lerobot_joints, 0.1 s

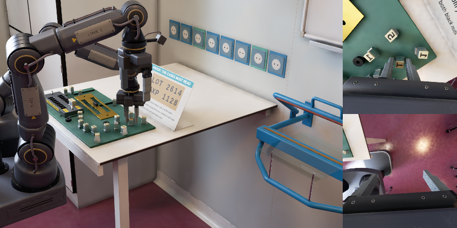R joints 27 -7 10 71 -19 109 -24, 295 -422 337, 0 0 -100, 0 -100 0, 110. L joints -40 53 -18 72 -4 66 75, 515 -37 39, 0 0 -100, 70 -71 0, 28. Torso joints 509. Base. Camera -364 -1476 818, 55 73 -41, 80 -60 1
{"right_j1.pos": 26.8, "right_j2.pos": -7.0, "right_j3.pos": 9.7, "right_j4.pos": 71.2, "right_j5.pos": -18.9, "right_j6.pos": 108.7, "right_j7.pos": -24.3, "right_grip.pos": 100, "left_j1.pos": -40.3, "left_j2.pos": 53.2, "left_j3.pos": -17.6, "left_j4.pos": 71.9, "left_j5.pos": -4.1, "left_j6.pos": 65.9, "left_j7.pos": 74.9, "left_grip.pos": 26, "t1.pos": 509.5, "forward.pos": 0.0, "left.pos": 0.0, "turn_left.pos": 0.0}

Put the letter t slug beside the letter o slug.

{"right_j1.pos": 26.8, "right_j2.pos": -7.0, "right_j3.pos": 9.7, "right_j4.pos": 71.2, "right_j5.pos": -18.9, "right_j6.pos": 108.7, "right_j7.pos": -24.3, "right_grip.pos": 100, "left_j1.pos": -40.2, "left_j2.pos": 53.4, "left_j3.pos": -17.6, "left_j4.pos": 72.0, "left_j5.pos": -4.1, "left_j6.pos": 65.6, "left_j7.pos": 74.8, "left_grip.pos": 26, "t1.pos": 509.5, "forward.pos": 0.1, "left.pos": -0.3, "turn_left.pos": 0.0}
